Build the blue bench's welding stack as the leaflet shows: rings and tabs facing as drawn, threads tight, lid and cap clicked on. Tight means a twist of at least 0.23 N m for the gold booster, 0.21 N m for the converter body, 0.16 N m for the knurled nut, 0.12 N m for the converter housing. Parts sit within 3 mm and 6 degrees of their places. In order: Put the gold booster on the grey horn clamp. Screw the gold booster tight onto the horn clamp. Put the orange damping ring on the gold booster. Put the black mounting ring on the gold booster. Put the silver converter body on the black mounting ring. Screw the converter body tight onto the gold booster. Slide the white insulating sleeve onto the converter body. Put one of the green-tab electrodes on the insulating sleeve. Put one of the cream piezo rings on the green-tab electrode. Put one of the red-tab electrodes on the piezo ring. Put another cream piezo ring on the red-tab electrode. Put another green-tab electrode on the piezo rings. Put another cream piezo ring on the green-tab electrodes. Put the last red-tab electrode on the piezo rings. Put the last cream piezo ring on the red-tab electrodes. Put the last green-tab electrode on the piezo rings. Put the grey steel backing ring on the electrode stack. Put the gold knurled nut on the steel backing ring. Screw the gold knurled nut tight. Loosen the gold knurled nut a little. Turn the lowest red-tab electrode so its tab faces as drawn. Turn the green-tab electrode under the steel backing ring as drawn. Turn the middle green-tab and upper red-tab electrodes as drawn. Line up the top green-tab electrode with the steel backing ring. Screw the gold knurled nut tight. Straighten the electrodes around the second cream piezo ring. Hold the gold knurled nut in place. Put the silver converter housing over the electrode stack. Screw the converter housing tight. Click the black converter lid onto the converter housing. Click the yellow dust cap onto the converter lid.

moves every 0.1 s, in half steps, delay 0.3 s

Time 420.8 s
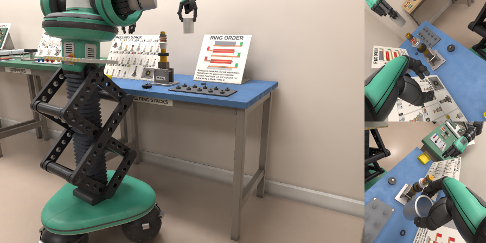C517 R507483647501600501407500536047t515510624i524572625m507573625r490542556l478542551e518454562 L422498706500600500420500561036t515479624i524427626m506428625r490460566l479461560e334480693

R403490565500442500500e434488619
R435510547499464498500e452500576
R467522526e475506537
R491518508500496500500
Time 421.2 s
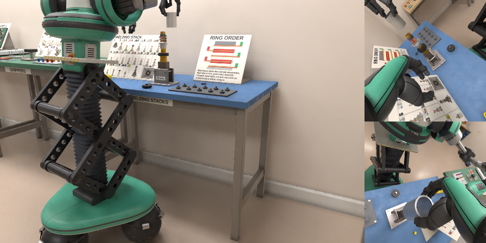C517 R483476662500600500404500473047t515510624i524572625m507573625r490542556l478542551e505448596 L422498706500600500420500561036t515479624i524427626m506428625r490460566l479461560e334480693

R498506501
hold
hold
hold
